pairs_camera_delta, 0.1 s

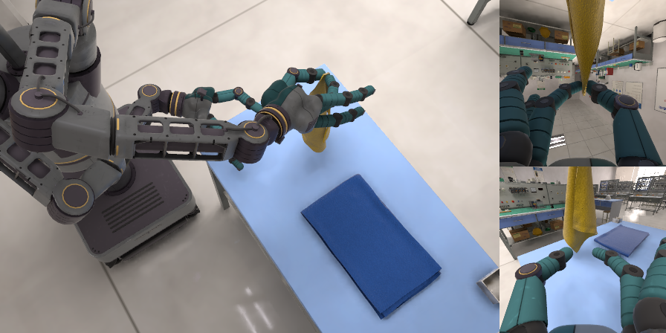R 12 -161 1610, 98 18 2, -16 92 -37, 45, tips 0 -38 232, 37 164 207, 0 35 235, -37 164 206. L 201 -237 1315, 58 -52 63, -79 -55 27, 0, tips 0 17 232, 37 -124 232, 0 -11 235, -37 -124 232. Camera 2396, -5 -37 -93

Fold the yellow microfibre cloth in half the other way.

R: position x=+0 y=+0 z=+0 grip=+1 thumb thumb_x=+0 thumb_y=+0 thumb_z=+0 index index_x=+0 index_y=-1 index_z=+1 middle middle_x=+0 middle_y=+0 middle_z=+0 ring ring_x=+0 ring_y=+0 ring_z=+0 | L: position x=+1 y=-1 z=+0 rotation rx=-4.3 ry=-5.7 rz=-6.6 thumb thumb_x=+0 thumb_y=-17 thumb_z=-8 index index_x=+0 index_y=-1 index_z=+0 middle middle_x=+0 middle_y=+27 middle_z=-13 ring ring_x=+0 ring_y=+0 ring_z=+0
